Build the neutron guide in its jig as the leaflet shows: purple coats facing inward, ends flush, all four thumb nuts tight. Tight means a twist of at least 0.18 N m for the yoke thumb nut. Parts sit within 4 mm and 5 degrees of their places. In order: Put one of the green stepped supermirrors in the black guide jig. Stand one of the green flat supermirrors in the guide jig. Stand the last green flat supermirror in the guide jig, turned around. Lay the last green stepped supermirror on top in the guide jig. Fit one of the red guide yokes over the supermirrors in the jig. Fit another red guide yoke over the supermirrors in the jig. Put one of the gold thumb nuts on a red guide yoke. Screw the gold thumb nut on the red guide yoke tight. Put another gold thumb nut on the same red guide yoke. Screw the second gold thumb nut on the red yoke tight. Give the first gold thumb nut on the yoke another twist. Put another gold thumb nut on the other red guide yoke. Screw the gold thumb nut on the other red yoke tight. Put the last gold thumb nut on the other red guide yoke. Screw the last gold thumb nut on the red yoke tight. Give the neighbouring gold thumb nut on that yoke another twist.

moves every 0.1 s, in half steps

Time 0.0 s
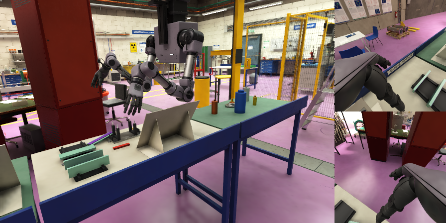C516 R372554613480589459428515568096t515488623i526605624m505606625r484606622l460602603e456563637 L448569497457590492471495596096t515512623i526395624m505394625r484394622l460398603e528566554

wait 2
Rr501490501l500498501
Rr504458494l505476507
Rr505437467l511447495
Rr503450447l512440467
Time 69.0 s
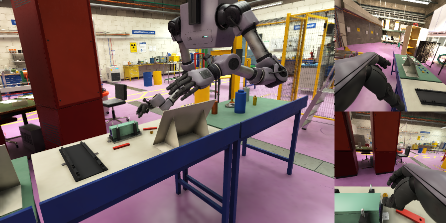C516 R448612604444583500472481594033t516523624i523571625m505571625r489540566l473538559e544544618 L513539442430566526553524581096t515512623i526395624m505394625r484394622l460398603e629535488

R547544542496518446500t499498500l500500501
R541542537494516442500
R537540533494514444500
R533532527496510452500
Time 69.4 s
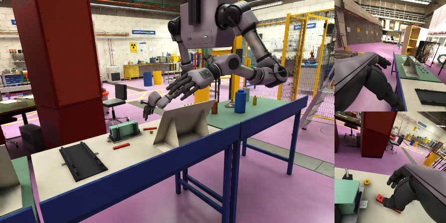C516 R458621612479598501479494598036t515521624i523572625m505572626r489540566l473538560e541544621 L513539442430566526553524581096t515512623i526395624m505394625r484394622l460398603e629535489

R527526523497508462500
R518518515497506474500
R510512510499504482500
R506506506500502490500
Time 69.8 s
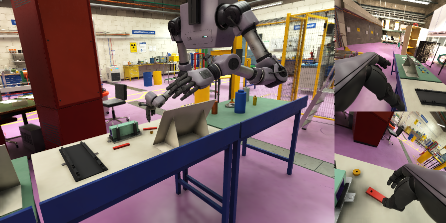C516 R463626616499600499482500598036t515521624i523572625m505572626r489540566l473538560e536545623 L513539442430566526553524581096t515512623i526395624m505394625r484394622l460398603e629535489

hold
hold
hold
R500516500
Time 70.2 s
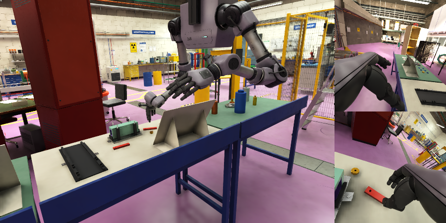C516 R464626616500600500483500598036t515521624i523572625m505572626r489540566l473538560e536545622 L513539442430566526553524581096t515512623i526395624m505394625r484394622l460398603e629535489

R500532500
R500548500
R500556500
R502550500
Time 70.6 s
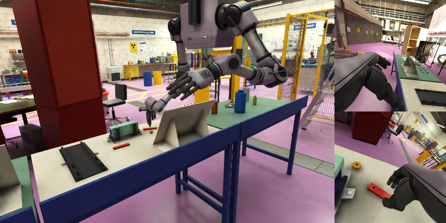C516 R464636616501600500483500599036t515521624i523572625m505572626r489540566l473538560e533546619 L513539442430566526553524581096t515512623i526395624m505394625r484394622l460398603e629535489

R500540500
R500530500
R500526500
R502514500
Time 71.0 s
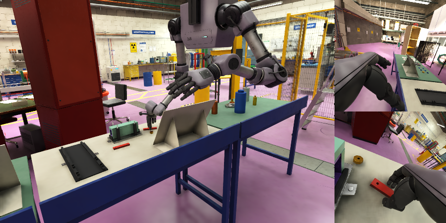C516 R464642616500600500483500598036t515521624i523572625m505572626r489540566l473538560e530547616 L513539442430566526553524581096t515512623i526395624m505394625r484394622l460398603e629535489

R500504500
hold
Rt500503501i500496500m500496500
Rt500504501i500495500m500494500
Rt500505500i500495500
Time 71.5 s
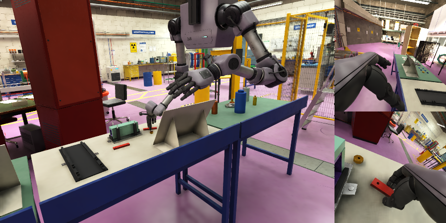C516 R464642616500600500483500598030t515523625i522568625m505567626r489540566l473538560e530547616 L513539442430566526553524581096t515512623i526395624m505394625r484394622l460398603e629535489

Rt501506500i499495500m500494500
Rt500506500i500495500m500494500
Rt500505500i499495500m500494500
Rt500506500i499494500m500494500
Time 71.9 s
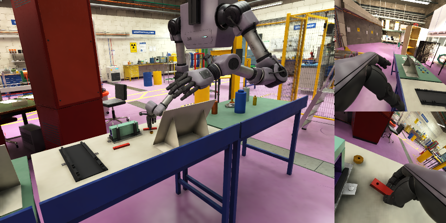C516 R464642616500600500483500598020t515528625i522563626m505562626r489540566l473538560e530547616 L513539442430566526553524581096t515512623i526395624m505394625r484394622l460398603e629535489

Rt500501499i499494500m500499499
Rt501510497i500496498m500495497l500500499
Rt502524492i499491496m500489495r500500498l500500497
Rt504537484i499485493m500484492r500500497
